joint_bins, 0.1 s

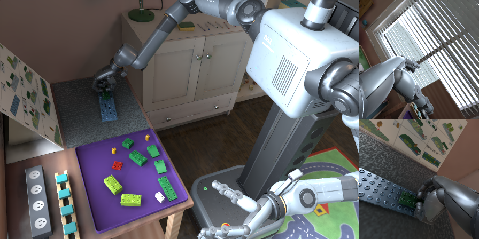R joints 44 80 -87 86 32 -24 85, 586 -485 18, 0 1 -100, 95 -32 0, 1, tips 17 34 107, 25 58 108, 6 44 75, -13 40 67. L joints -31 32 1 130 -24 -11 149, 498 320 296, 78 -62 2, -62 -78 8, 96, tips 17 13 122, 29 -106 123, 6 -107 125, -18 -107 121. Torso joints 646. Base. Camera 732 543 849, -34 -63 -70, -92 38 10

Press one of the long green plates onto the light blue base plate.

126 125 129 124 127 130 129 4 128 128 128 128 128 128 128 128 128 128 128 128 129 128 127 128 128 127 128 255 128 128 128 128 128 128 128 128 128 128 128 128 128 128 128 128
